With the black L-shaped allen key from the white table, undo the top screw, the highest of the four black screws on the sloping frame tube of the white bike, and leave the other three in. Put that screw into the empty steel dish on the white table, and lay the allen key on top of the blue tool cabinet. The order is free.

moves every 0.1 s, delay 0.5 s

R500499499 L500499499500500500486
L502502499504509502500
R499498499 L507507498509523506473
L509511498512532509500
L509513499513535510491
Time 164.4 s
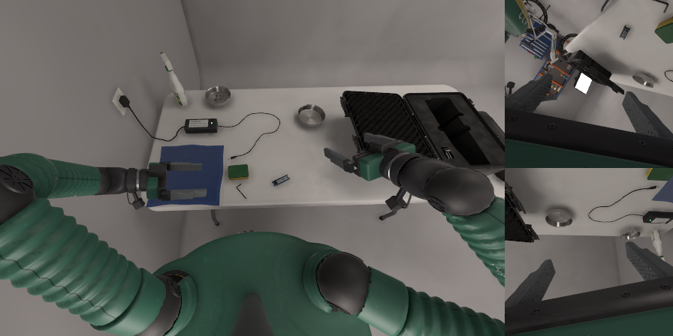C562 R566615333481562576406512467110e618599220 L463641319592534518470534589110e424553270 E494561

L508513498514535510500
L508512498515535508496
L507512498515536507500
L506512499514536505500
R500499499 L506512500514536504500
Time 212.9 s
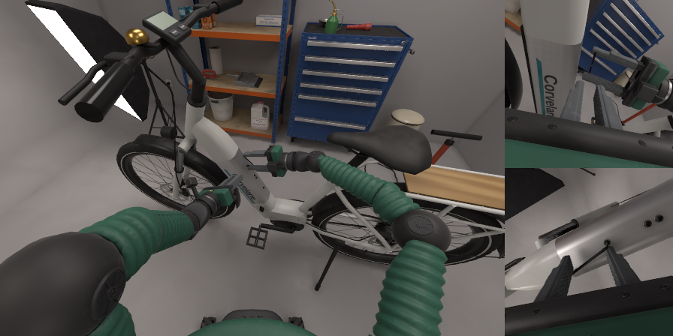C544 R495633399415535539530594482052e587596303 L488630375543527586585456472018e458551266 E500544

R499503493506495495500
R499504494506496495500
R500503495507497495500
R500503496505497495500
R500501497498500499500
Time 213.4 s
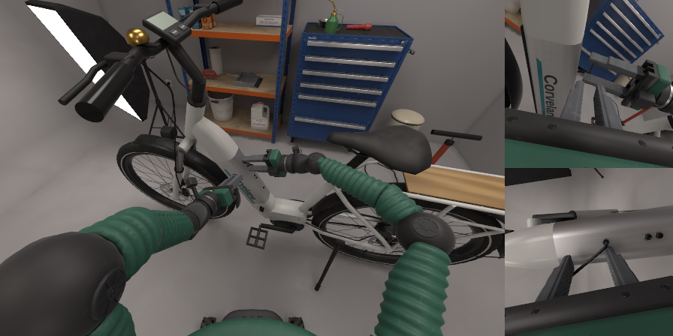C544 R495634396416537539544589510049e589596302 L488630375543527586585456472018e458551266 E500544

R500499499491504504500
R500498499488506505500
R502498499490505504500
R506495497494503503500
R512492495
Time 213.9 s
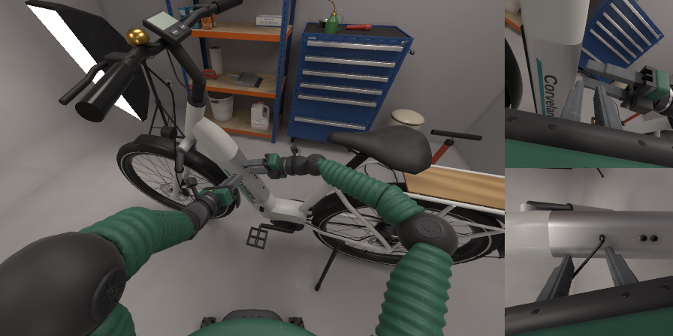C544 R495637394416541537550584521049e590596302 L488630375543527586585456472018e458551266 E500544

R516489494
R517489494500500500460
R511493498501501500460
R505495504502502502460
R502495511503504504500
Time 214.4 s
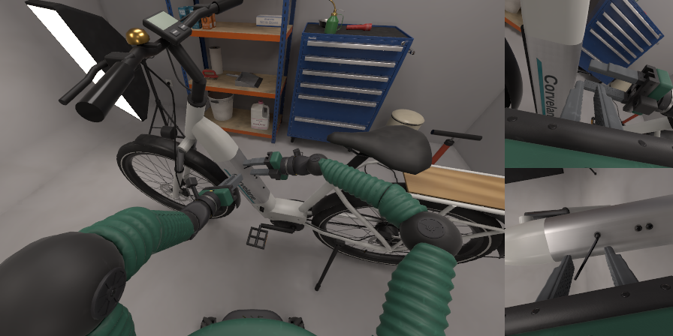C544 R497636393416541537545589504049e590594301 L488630375543527586585455472018e458551266 E500544

R503495516504507505500
R503494518505508505500
R503494517505507505500
R502495510503504504500
hold
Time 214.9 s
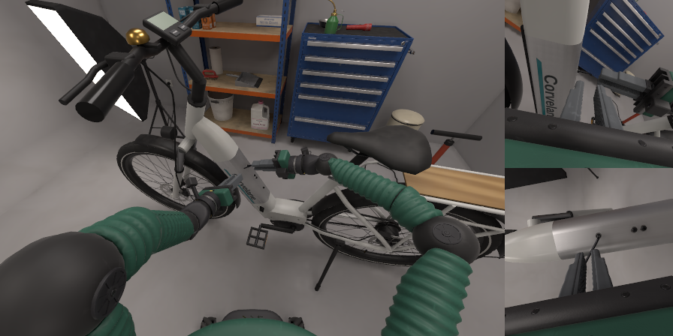C544 R502633393416538539543590505004e594593297 L488630375543527586585455472018e458551266 E500544

hold
hold
R490502502499499498500
R481506505498497496500
R478508506497496495500
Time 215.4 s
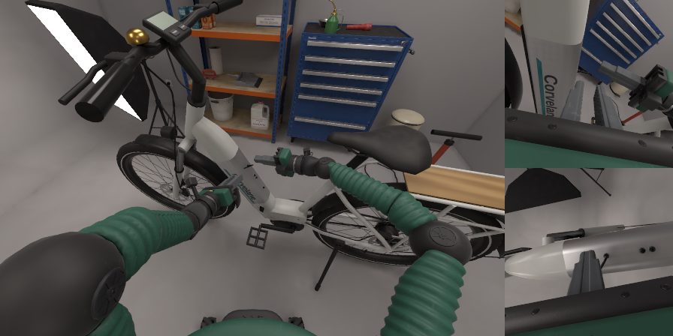C544 R504631401418529550537593506000e596599299 L488630375543527586585456472018e458551266 E500544

R480508503497496496500
R485506493497494501500
R490506483496491507500
R498509480494488508500
R502514483491486505500
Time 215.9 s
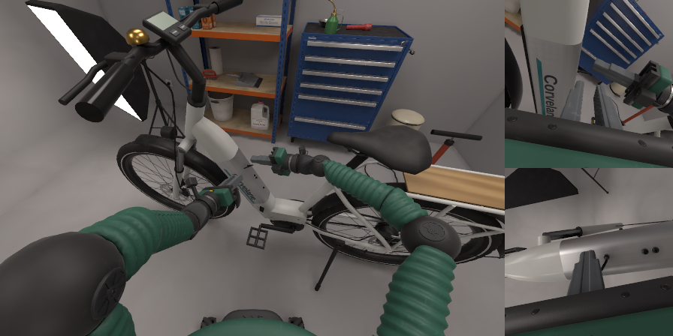C544 R499633402418532547540592506000e592598301 L488630375543527586585456472018e458551266 E500544

R507518490490486498500
R509520497489488493500
R511517506489493489500
R511512514490498486500
R509504519494504486500
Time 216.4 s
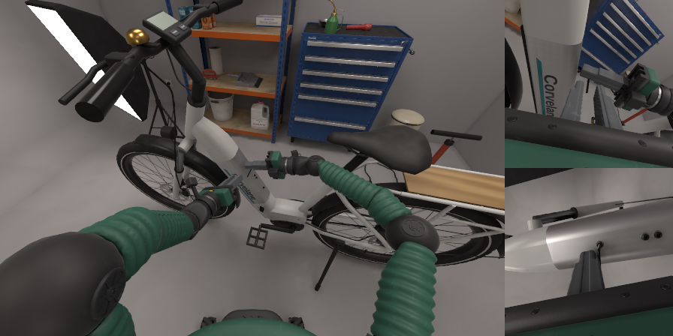C544 R494637398411531534534594504000e589604305 L488630375543527586585456472018e458551266 E500544

R506497522498510488500
R502488521502514495500
R497482517506516503500
R493478509508516508500
R490476501508515510500
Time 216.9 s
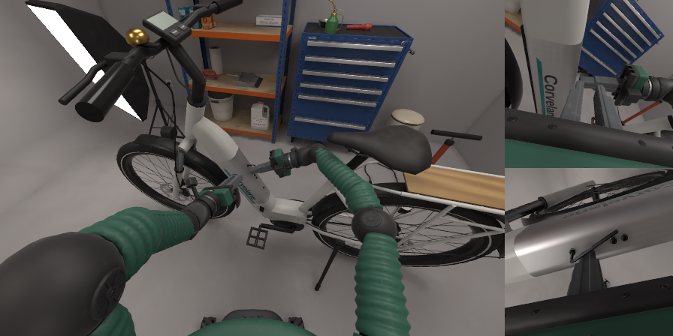C544 R500647399413548512547588491000e574609313 L488630375543527586585456472018e458551266 E500544

R488479491505511510500e529490484
R488484484502506509500e525500488
R490492479499499510500e521512494
R493500476497493512500e517523499
R498508479494488509500e507527505
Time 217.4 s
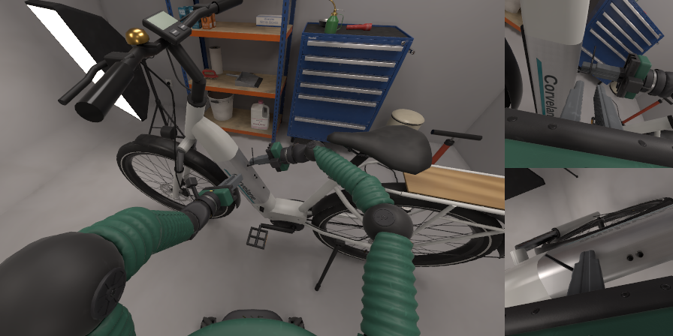C544 R498640407419546536544588485000e576600310 L488630374543527586585455472018e458551266 E500544

R502514483492485505500e494523510
R506518490490485499500e479515516
R510521497488488493500e468511519
R512518507488493488500
R511513513490498486500
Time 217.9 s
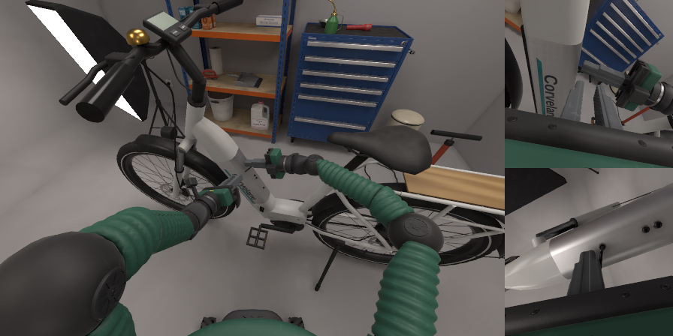C544 R494636399413532537527595484000e588601305 L488630375543527586585455472018e458551266 E500544

R509504519494504486500
R506497522498510488500
R502488521503514495500
R497482517506516502500
R493478509508516508500
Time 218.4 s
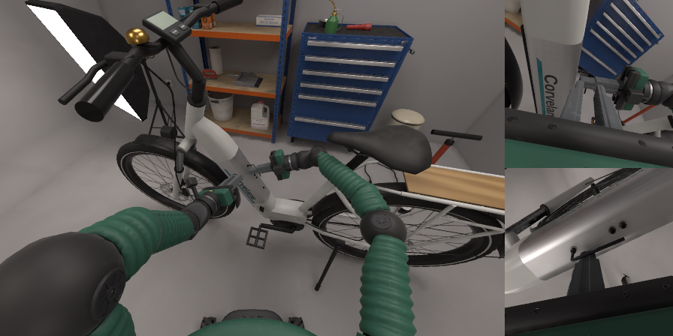C544 R498646398411543513539588472000e578608312 L488630375543527586585456472018e458551266 E500544

R490477501507515510500
R489479491505511510500
R488483484502506510500
R489492478499498511500
R493500477497493511500
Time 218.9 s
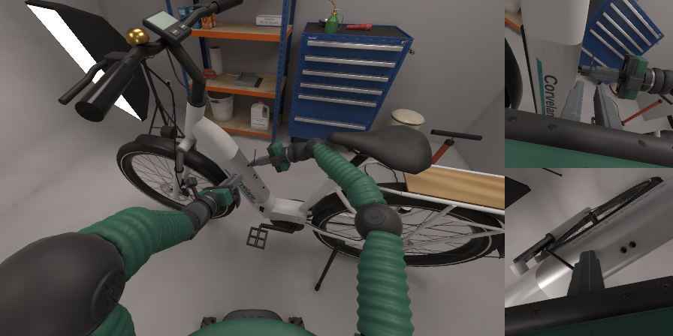C544 R500643407419552527542584465000e573602312 L488630375543527586585455472018e458551266 E500544

R498508479495488509500
R502514482492485505500
R507519490489485498500
R510520498488488493500
R511517506489493489500
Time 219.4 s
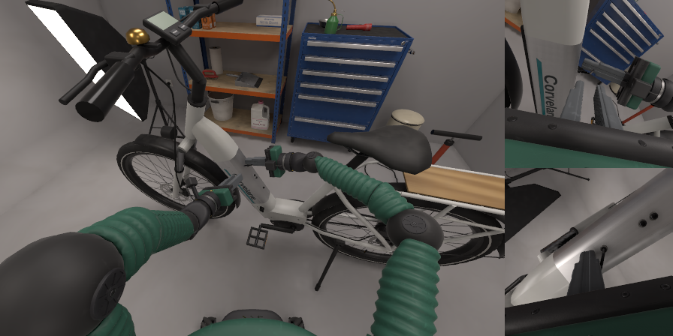C544 R494635401415534541520591464000e586598305 L488630375543527586585455472018e458551266 E500544

R511513513490498486500
R509505519494504486500
R506497522498510488500
R501487521503514495500
R498482517506515502500
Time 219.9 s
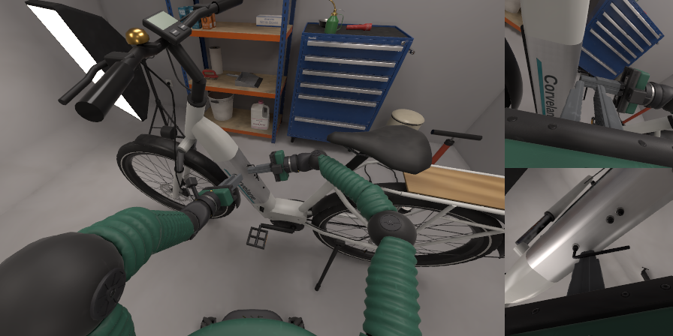C544 R497643396409537517526586456000e581607310 L488630375543527586585456472018e458551266 E500544

R498487509505510503500
R500494503503505502500
hold
hold
hold
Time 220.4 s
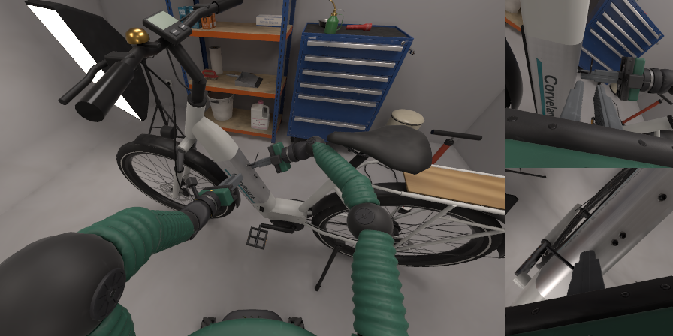C544 R500644406419553524535577446000e569604314 L488630375543527586585455472018e458551266 E500544

R494489499503505504500
R490481497505511509500
R488479490504510510500
R488484484502506509500
R489492479499499510500e521512494
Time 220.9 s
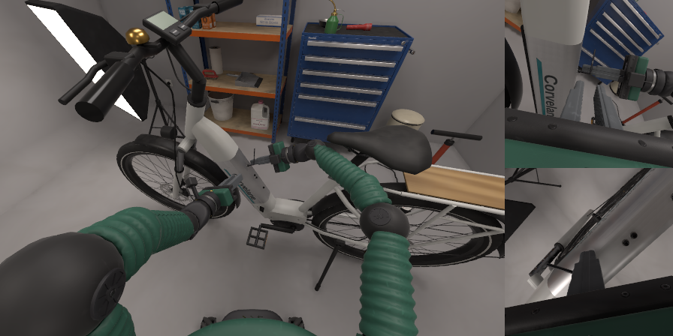C544 R500642408419550531529579446000e574600311 L488630375543527586585455472018e458551266 E500544

R493500477497492511500
R499509479494488509500
R502514483492485505500
R506518490489486498500
R509520497488488493500
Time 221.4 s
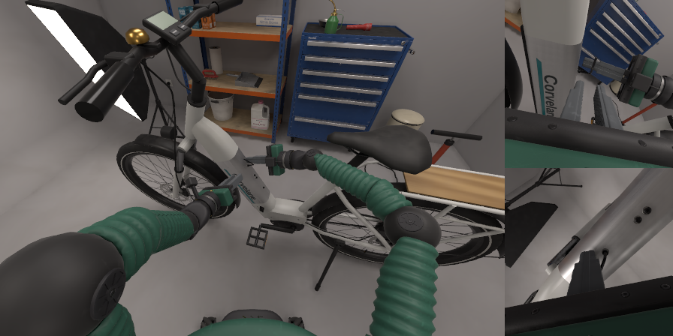C544 R496636405419538543512584448000e584595305 L488630375543527586585455472018e458551266 E500544

R511517506489493489500
R512513514491498487500
R509505519494504486500
R506497522498509487500
R501487521503514495500
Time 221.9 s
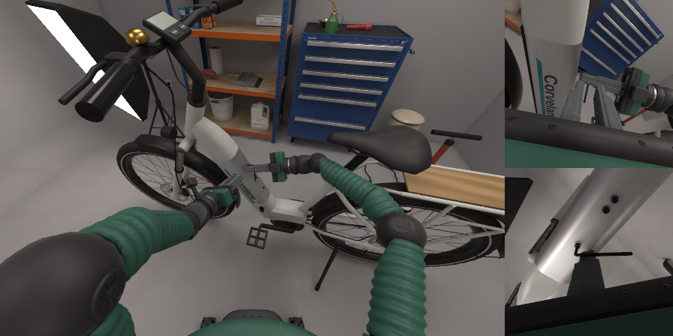C544 R496642396408535520516577439000e585606308 L488630375543527586585456472018e458551266 E500544

R497481518507517503500
R494479509507517508500
R490477501507515510500
R488479491505511510500
R488483484502506510500
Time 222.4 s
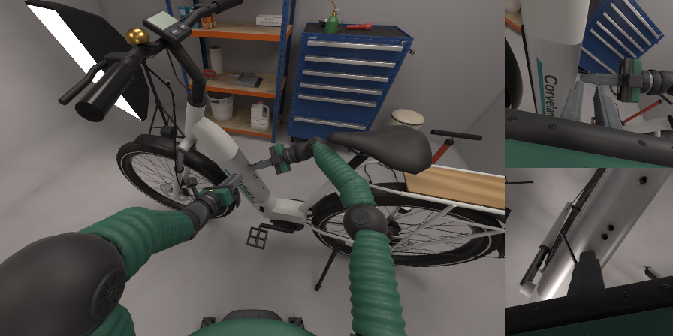C544 R501646404418555518528565430000e568606314 L488630375543527586585455472018e459551266 E500544

R490492479500498510500
R493500477498492511500
R498508479495488509500
R501514482491486505500
R506519490488486499500
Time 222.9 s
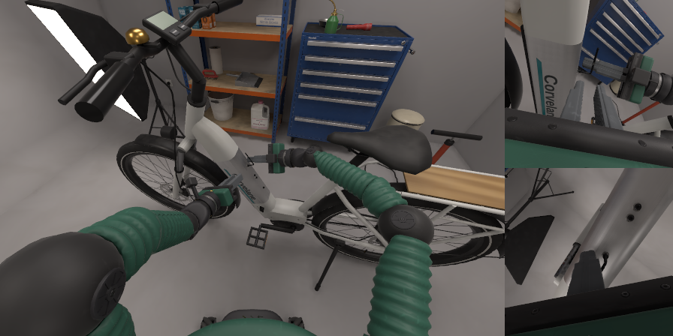C544 R496636405419540543501574433000e581596306 L488630375543527586585455472018e458551266 E500544

R510520497487488493500
R512517506489492489500
R511512513491498486500
R509505519495504485500
R506496522499509487500
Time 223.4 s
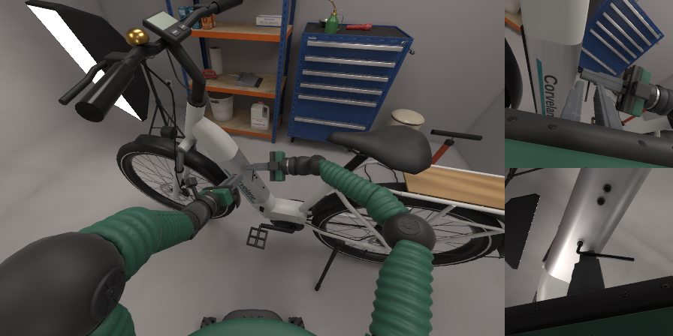C544 R495640396409532526502567426000e587603306 L488630375543527586585456472018e458551266 E500544

R501488521503514495500
R497482517506517504500
R494478509507517509500e534480484
R490476501507515510500
R488479492505510510500
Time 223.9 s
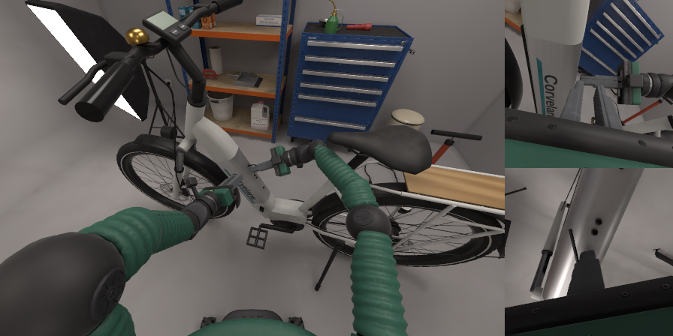C544 R500647401416553514519552417000e570607314 L488630375543527586585455472018e458551266 E500544

R488484483503505509500
R490492479500499510500
R493499477498493511500
R497508478494488509500
R502514482491486505500
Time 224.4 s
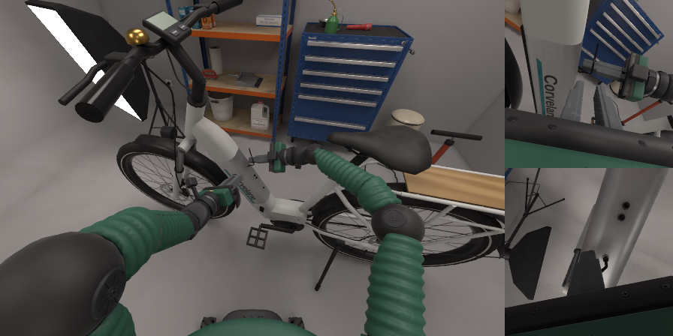C544 R497638407419543540492560420000e579597308 L488630374543527586585455472018e458551266 E500544

R506518490488486499500
R509520498487488494500
R511518507489492489500
R512513514491497486500
R509504519495504485500
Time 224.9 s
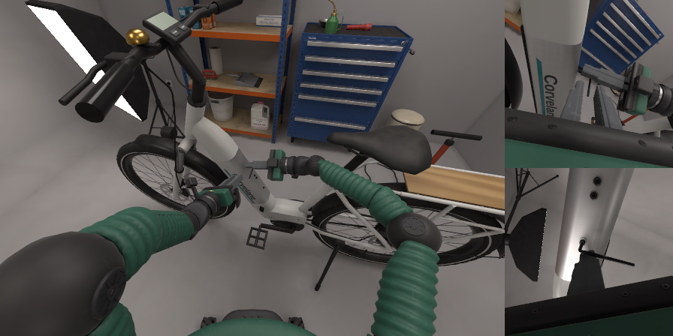C544 R494638397410531532489554417000e588601305 L488630375543527586585456472018e458551266 E500544

R506497521499510487500
R501488521503514495500
R498484517505515502500
R499487510504511504500
hold
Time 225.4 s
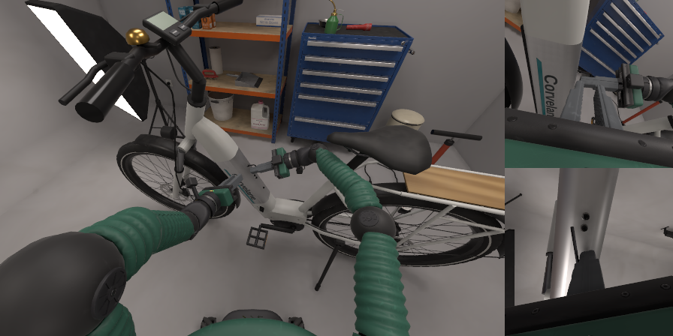C544 R500647399413548511508537407000e573608313 L488630375543527586585456472018e458551266 E500544

R500497500
hold
hold
R494489499504506504500
R489481497506511509500
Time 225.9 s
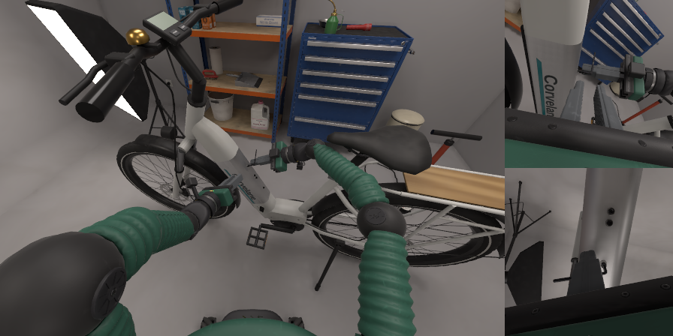C544 R500642407419551530491540409000e573600311 L488630375543527586585455472018e458551266 E500544

R488479490505510510500
R489484484502505509500
R490493479500498510500
R493500477497493511500
R497508478494488509500
R502514483491486505500e496525511
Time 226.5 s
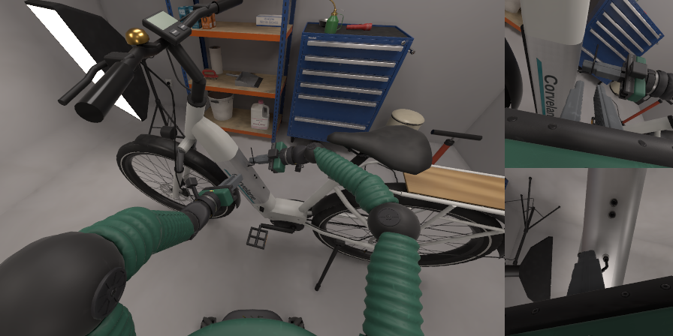C544 R498639407419544539482543412000e578596308 L488630374543527586585455472018e458551266 E500544

R506519490488486499500
R510520498487488493500
R511517506489492489500
R512513513491498486500
R509505519495504485500
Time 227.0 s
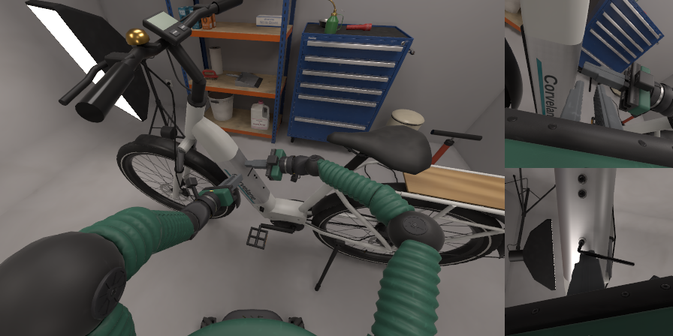C544 R494637398411531534478537410000e587600305 L488630375543527586585456472018e458551266 E500544

R506496522499509487500
R501488521503514495500
R497482518506517504500
R494477509507517509500
R491477501507515510500
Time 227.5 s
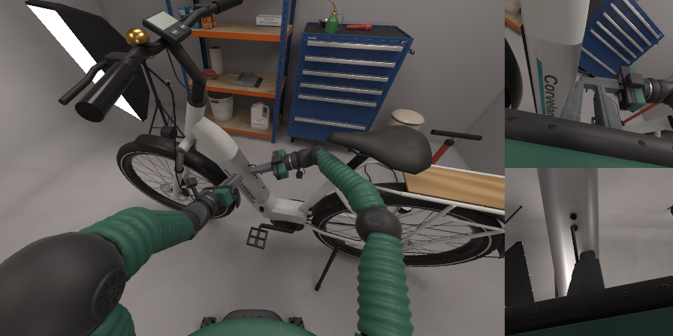C544 R499646397411543512496521402000e573607313 L488630375543527586585456472018e458551266 E500544

R488479491505510509500
R488484484503505509500
R490492479500499510500
R492500476497493511500
R497508478494488509500
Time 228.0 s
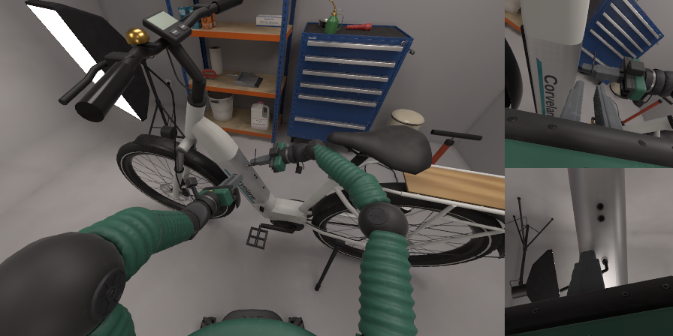C544 R499641407419548533475523406000e575598310 L488630374543527586585455472018e458551266 E500544

R503514483491486505500
R507518490488486499500
R510520497487488494500
R511517506489492489500
R511513514492497486500
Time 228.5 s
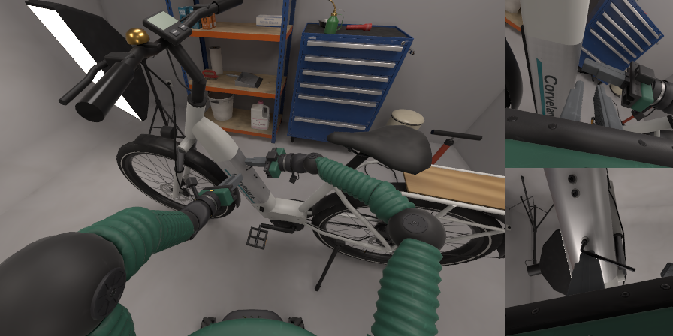C544 R494636400414533539466520408000e587597304 L488630375543527586585455472018e458551266 E500544

R509504519495504486500
R506497522498510488500
R501488521503514495500
R497482517506516503500e522477487
R494478509507516508500e532478482
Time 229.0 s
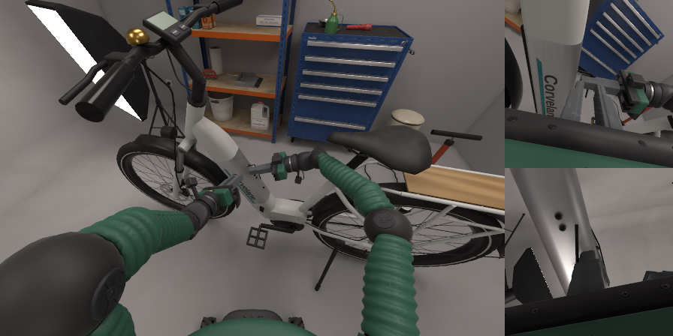C544 R498645396410541514486502401000e576605312 L488630375543527586585456472018e458551266 E500544

R490476502507515510500
R488479491506511510500
R488484484503506509500
R490492479500499510500
R492500476497493511500
